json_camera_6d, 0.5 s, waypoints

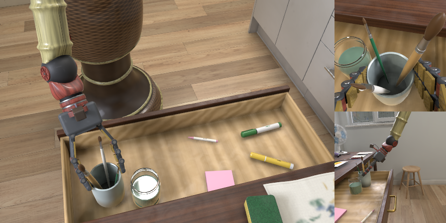R -158 156 805, 36 92 12, -87 38 -32, 77. Camera 818, 0 -65 -76
{"arm": {"position": [-0.158, 0.156, 0.805], "rotation": [0.339, -0.014, -0.941, -0.868, 0.380, -0.319], "gripper": 0.077}}

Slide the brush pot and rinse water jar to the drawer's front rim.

{"arm": {"position": [-0.180, 0.128, 0.815], "rotation": [0.339, -0.014, -0.941, -0.869, 0.378, -0.319], "gripper": 0.070}}
